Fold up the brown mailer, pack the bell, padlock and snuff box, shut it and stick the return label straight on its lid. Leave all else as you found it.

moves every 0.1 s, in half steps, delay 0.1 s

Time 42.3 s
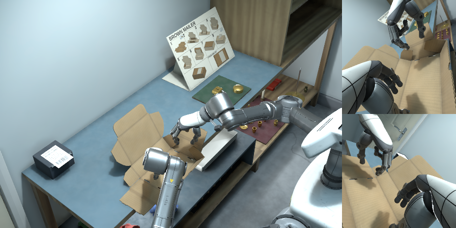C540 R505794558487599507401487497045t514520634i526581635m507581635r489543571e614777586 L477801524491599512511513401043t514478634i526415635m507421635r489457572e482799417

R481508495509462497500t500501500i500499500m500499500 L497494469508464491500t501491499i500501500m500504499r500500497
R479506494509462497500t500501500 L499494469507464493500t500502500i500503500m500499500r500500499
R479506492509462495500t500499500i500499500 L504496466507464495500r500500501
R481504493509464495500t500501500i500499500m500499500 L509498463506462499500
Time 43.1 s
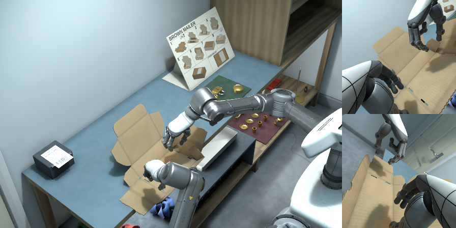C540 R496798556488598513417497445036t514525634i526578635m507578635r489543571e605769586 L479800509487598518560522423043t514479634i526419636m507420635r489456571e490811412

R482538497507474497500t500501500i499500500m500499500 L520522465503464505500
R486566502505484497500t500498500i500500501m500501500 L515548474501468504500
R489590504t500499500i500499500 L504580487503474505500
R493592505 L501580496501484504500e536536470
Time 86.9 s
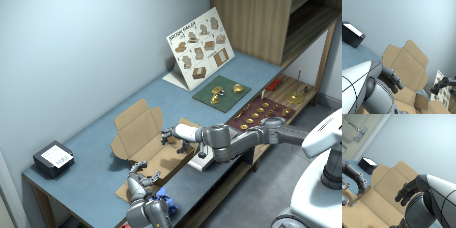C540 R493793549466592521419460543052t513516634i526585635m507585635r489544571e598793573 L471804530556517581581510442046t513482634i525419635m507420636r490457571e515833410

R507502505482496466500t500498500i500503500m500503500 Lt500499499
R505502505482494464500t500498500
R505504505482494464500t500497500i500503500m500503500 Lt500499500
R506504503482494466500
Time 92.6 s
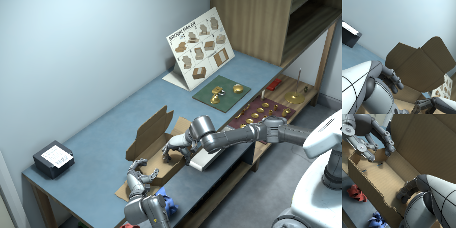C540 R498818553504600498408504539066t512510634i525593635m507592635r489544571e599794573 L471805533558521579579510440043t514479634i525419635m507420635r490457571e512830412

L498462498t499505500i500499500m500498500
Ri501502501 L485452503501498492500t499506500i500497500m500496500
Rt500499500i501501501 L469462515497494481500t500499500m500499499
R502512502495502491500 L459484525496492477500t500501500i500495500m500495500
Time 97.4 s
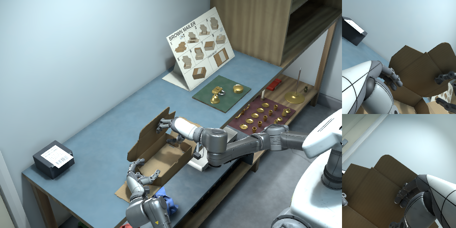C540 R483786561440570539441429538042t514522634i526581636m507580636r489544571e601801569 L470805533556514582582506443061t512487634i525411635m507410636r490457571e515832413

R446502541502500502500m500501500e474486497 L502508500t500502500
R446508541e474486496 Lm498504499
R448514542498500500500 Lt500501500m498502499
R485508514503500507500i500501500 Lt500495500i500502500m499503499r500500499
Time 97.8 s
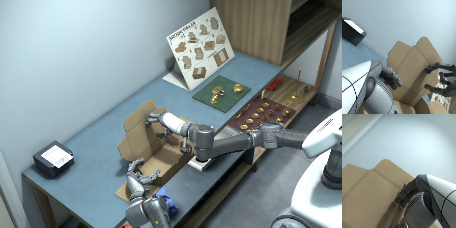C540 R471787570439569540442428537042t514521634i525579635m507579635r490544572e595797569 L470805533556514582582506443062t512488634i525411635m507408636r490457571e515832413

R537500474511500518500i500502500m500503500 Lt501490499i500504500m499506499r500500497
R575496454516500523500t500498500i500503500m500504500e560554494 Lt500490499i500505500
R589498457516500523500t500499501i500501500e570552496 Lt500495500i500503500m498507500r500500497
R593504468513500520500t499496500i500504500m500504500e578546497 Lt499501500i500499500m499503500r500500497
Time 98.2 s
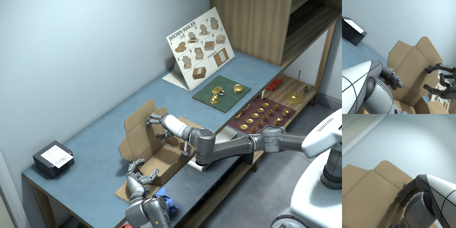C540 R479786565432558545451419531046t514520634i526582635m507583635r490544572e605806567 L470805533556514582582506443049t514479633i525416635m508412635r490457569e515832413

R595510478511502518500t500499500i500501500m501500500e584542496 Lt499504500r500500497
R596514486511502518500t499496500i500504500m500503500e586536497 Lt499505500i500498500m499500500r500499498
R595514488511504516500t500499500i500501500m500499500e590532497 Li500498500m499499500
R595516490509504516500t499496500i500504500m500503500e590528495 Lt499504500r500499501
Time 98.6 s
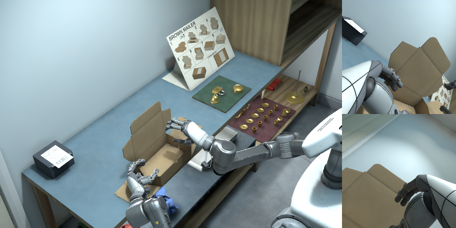C540 R498788561426545550462411525051t513517634i526585635m507585635r490544572e623814567 L470805533556514582582506443051t513481634i525414635m508413635r490456565e515832413

R594518494509502516500t500499500i500501500m499500500e594522494 Lr500500502
R586532509511504518500t499496500i500503500m500504500e597518493 Lt499504500r500500502
R575548525510506522500t500499500i500501500m500501500e589512491 Lr500501502
R562560539510506526500t499497500i500503500m500504500e576506493
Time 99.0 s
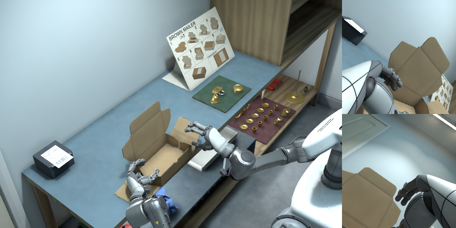C540 R516793562423532555474405519057t513514634i526587635m507587635r490544572e642818565 L470805533556514582582506443054t513483634i525413635m508412635r490456567e515832413

R555566546508504526500t499494500i500506500m500506500e562500495 Li500499500r500500502
R537548535505502517500t499491500i500509500m500509500
R517522517503502507500t498489500i500511500m500510500
Rt498489500i500511500m500511500
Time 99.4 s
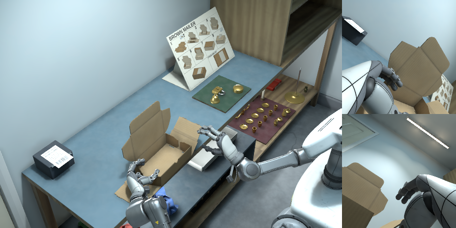C540 R525803570420518558489402515072t511507634i526595636m507595635r490544572e651818565 L470805533556514582582506443055t513483634i525412635m508412635r490456569e515832413

R500500498t499491500i500509500m500510500
Rm500506500
hold
R491498507
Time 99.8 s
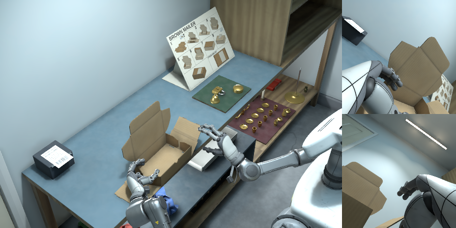C540 R525803570421518558489402515093t510496634i526606636m507606635r490544572e651818564 L470805533556514582582506443055t513483634i525412635m508412635r490456570e515832413

R457496527502500502500 Lr500501501
R435490537501500504500
R446478519495502507500
R473472493486506508500
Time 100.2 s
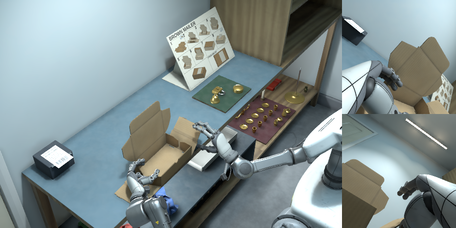C540 R516802576420516558491401514093t510496634i526606636m507606635r490544572e641818565 L470805533556514582582506443055t513483634i525412635m508412635r490457570e515832413

R485476481479510504500
R484486487476514500500
R483494493472514495500e459528466
R486500498475510494500
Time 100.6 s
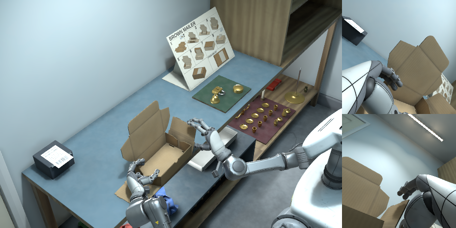C540 R513799573424523561495405530094t510496634i526606636m507606635r490544572e634824558 L470805533556514582582506443055t513483634i525412635m508412635r490457570e515832413

R494500499485506495500
hold
Rt500500499
R500500500500500500500
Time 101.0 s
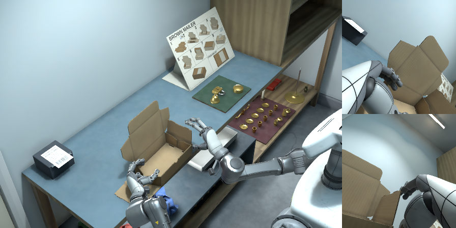C540 R511799573427531561493408539093t510496634i526606636m507606635r490544572e632825556 L470805533556514582582506443055t513483634i525412635m508412635r490457570e515832413

R498500498500496498500t500501500i500498500m500498500
R499504496501484496500t501504500i500496500m500495500
R499510494501472494500t501506500i500494500m500493500
R499512492501466492500t501505500
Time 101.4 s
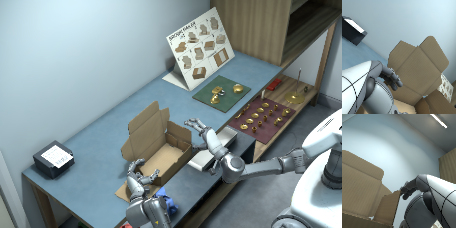C540 R511800573424533556488408538087t510500634i526603636m507603635r490544572e636823560 L470805533556514582582506443056t513483634i525412635m508412635r490457570e515832413

R499510492504468490500t501505500i500496500m500495500
R495506491509472485500i500496500m500496500
R493502493513478482500t500507500i500497500r500500499e517454542
R491498494515480482500t501516500i500493500m500493499r500500497e509452542
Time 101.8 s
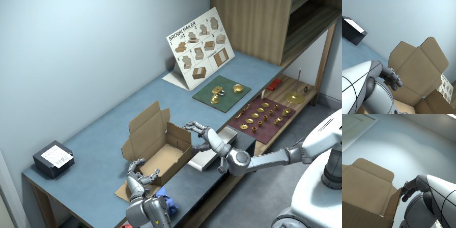C540 R510802571417538540473408530075t511506634i525598636m507596635r490544572e642815568 L470805533556514582582506443055t513483634i525412635m508412635r490457570e515832413

R491498494515480482500t501516499i500492500m500493499
R491498492516480480500t500506500i500496500m500497500r500500499
R491496492514480480500t498494500i500499500m500502500r500500501
R489498492510478477500t498487500i501504500m500507501r500500502
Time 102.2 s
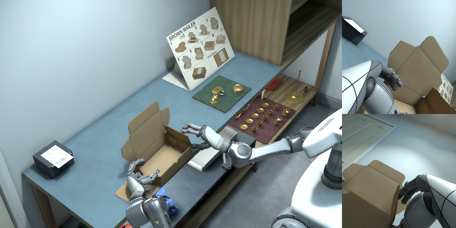C540 R508802570417544534458410514058t513518634i525593635m507591635r490544569e643806575 L470805533556514582582506443055t513483634i525412635m508412635r490457570e515832413

R489500494504476474500t499492500i501499500m500501500
R489502496503476474500t499492500i501502500m500502500
R490500496503478474500t500497500i501501500
R490502496503478474500i502503500m500502500
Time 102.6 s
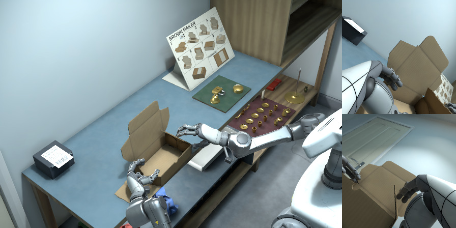C540 R506804568421557522442419503071t511507634i525594635m507594635r490544571e643793583 L470805533556514582582506443055t513483634i525412635m508412635r490457570e515832413

R489502496501478472500t500501500m500501500
R488502498497480471500
R490502500495482471500i500499500
R490504500495482471500t500506500i499497500m500497500
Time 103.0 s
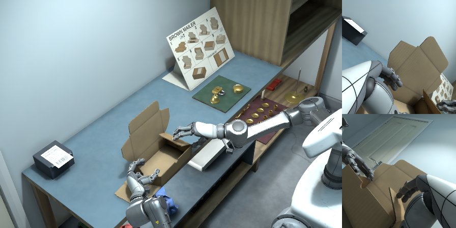C540 R504805568431572511428431494073t511506634i526596635m507596635r490544571e639776590 L470805533556514582582506443055t513483634i525412635m508412635r490457570e515832413

R490504500495484471500t500510500i499494500m500495500r500500497
R489504502493484470500t501515499i499492500m500492499
R490504500495484469500t501519499i499490500m500492499r500500497
R490506498500484467500t501518498i500491500r500500497
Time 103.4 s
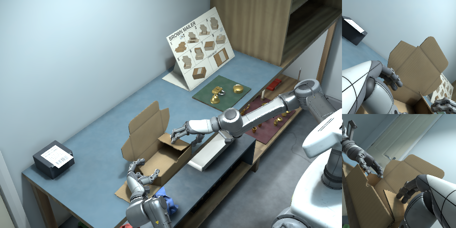C540 R503807568447585500416447487062t512512634i525592635m507589634r490544568e631756593 L470805533556514582582506443055t513483634i525412635m508412635r490457570e515832413

R490506496502486468500t500515499r500500497
R490506496504486466500t499508499i500499500m500499500r500500497
R492506497506484468500t500508499i500496500m500493500r500501497
R496504497510480477500t500504500i500498500m500495501
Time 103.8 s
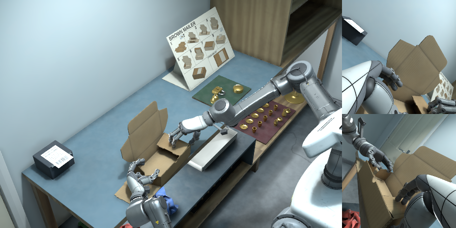C540 R502809568467594496409467476051t513519634i525585635m507587634r490544565e619735591 L470805533556514582582506443055t513483634i525412635m508412635r490457570e515832413

R498506498514474488500t500505500i500497500r499501500
R500510498516472493500t500504500m500496500r500500502
R502512500516472493500t500503500r500500503
R500510498516470493500t499502500
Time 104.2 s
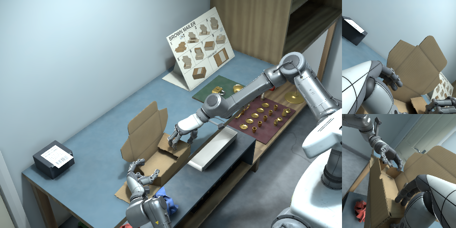C540 R502810568475597500412477458044t514523634i525582635m506585635r489545565e613729589 L470805533556514582582506443055t513483634i525412635m508412635r490457570e515832413

R502512498516470493500t499501500r500500502e469498491
R504512499517472493500t499500499e473498491
R506512499519472493500t499500499
R506510499519470493500t499500500
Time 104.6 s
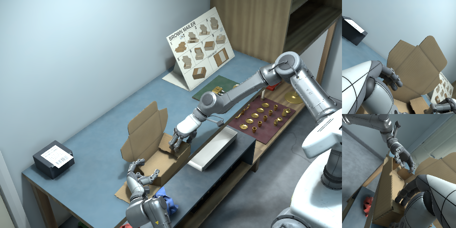C540 R503812568478597507423487438043t514524633i525582635m506584635r489545567e608727588 L470805533556514582582506443055t513484634i525412635m508412635r490457570e515832413

R508510501517472493500t500503500i500496500m500495500
R508506503516478493500t500503500
R507504505513484494500t500504500m500495500
R505504505511486494500t500503500i500495500m500496500
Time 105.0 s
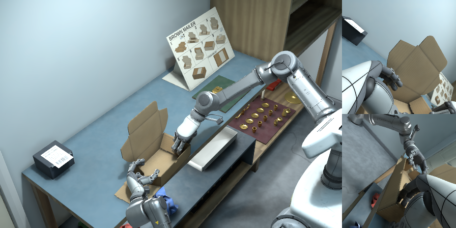C540 R504814569481597515435499424039t515526633i525581635m506581635r489545567e604725586 L470805533556514582582506443055t513484634i525412635m508412635r490457570e515832413

R505504505509488493500t500503499i500495499m500496499
R504502503507492495500t500503499i500494499m500496499
Rt500503499m500496499
Rt499502500m500497500
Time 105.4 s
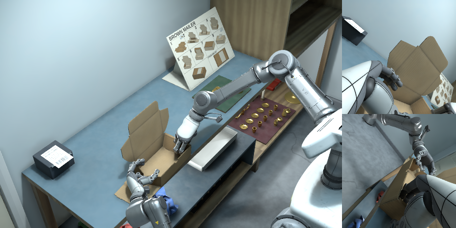C540 R505815570482596519441505419032t515530633i525579635m506577634r489545567e602724584 L470805533556514582582506443055t513484634i525412635m508412635r490457570e515832413

Rt499501501
hold
Rt499500500
Rt499500500
hold
Rt499500500
Rt499500500
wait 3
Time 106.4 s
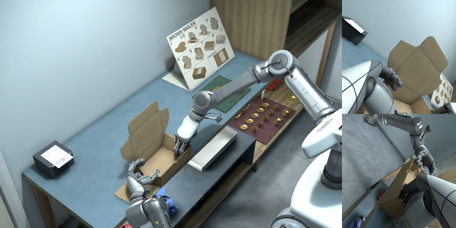C540 R505815570482596520441506419031t515531633i525579635m506577635r489545567e602723584 L470805533556514582582506443055t513484634i525412635m508412635r490457570e515832413

hold
hold
hold
hold
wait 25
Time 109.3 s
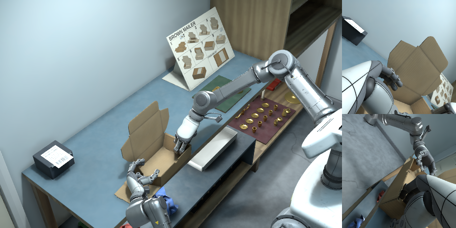C540 R505815570482596520441506419030t515531633i525578635m506576635r489545567e602723584 L470805533556514582582506443055t513484634i525412635m508412635r490457570e515832413

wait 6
R504496503486500510500
R505494505474500520500
R507496509470500523500t500503500i500495500m500496500
R505494507470500521500t500504499m500496499
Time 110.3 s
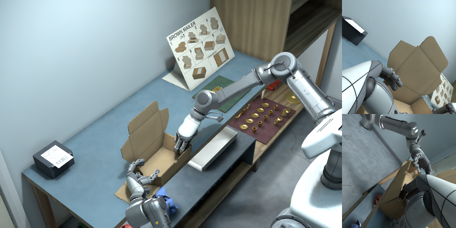C540 R505814570475596509441492419029t515531633i525577635m506576635r489545567e610733589 L470805533556514582582506443055t513484634i525412635m508412635r490457570e515832413

R503496505481500515500t500505499i500494499m500495499
Rt500506499i500493499m500494499
R498500498509500493500t500505499m500494499r500500499
R497500495523502484500t500506499i499493499m500494499
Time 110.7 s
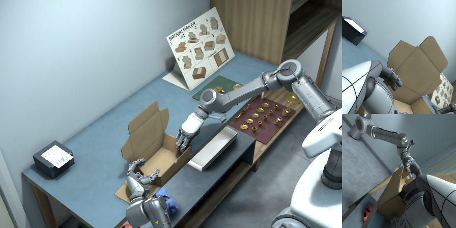C540 R505814570467595498443479421020t516537633i525573635m506573635r489545567e612738590 L470805533556514582582506443055t513484634i525412635m508412635r490457570e515832413

R497502493530502477500t500506498i499492498m500493498
R499504496530502479500t500507497r500500499
R500506500521502485500t500509497i500492498m500494498
Rt500511497r500500499
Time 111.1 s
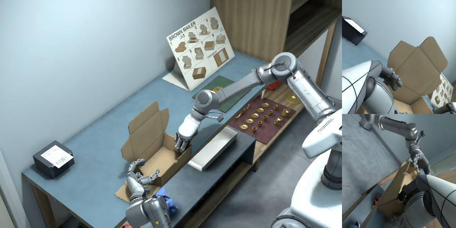C540 R505814570480596517441503419017t516537632i525571634m506570634r489545566e603724585 L470805533556514582582506443056t513484634i525412635m508412635r490457570e515832413

Rt501513496m500494499r500500499
Rt501514495i499492498
Rt501514495i499491498m500492498r500501499
R503508505500500500500t501515494i499490498r500501499
